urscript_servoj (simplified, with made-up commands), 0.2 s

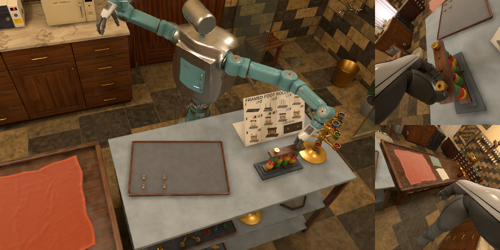R joints 122 58 -54 93 84 -115 31, 445 -363 1315, 0 0 -100, 100 0 0, 96, tips 15 -12 123, 21 106 124, 4 106 125. L joints 99 114 -87 50 116 -84 -75, 142 765 994, -12 3 -99, -98 16 12, 21, tips 16 -28 124, 24 -64 125, 6 -64 125. Torso joints 290. Base. Camera 1384 905 2281, -54 -39 -75, -64 76 7
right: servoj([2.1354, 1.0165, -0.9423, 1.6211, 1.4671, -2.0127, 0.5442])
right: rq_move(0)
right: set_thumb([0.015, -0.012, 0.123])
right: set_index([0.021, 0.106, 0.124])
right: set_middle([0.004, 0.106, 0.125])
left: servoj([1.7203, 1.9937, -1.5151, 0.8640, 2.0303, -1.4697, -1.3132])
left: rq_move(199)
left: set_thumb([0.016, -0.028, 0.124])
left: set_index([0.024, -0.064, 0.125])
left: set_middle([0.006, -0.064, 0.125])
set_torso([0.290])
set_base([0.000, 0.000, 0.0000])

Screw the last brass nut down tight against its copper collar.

left: servoj([1.7155, 1.9898, -1.5140, 0.8612, 2.0264, -1.4724, -1.3109])
left: rq_move(237)
left: set_thumb([0.015, -0.038, 0.121])
left: set_index([0.023, -0.059, 0.124])
left: set_middle([0.006, -0.059, 0.123])
set_base([0.000, 0.000, -0.0002])
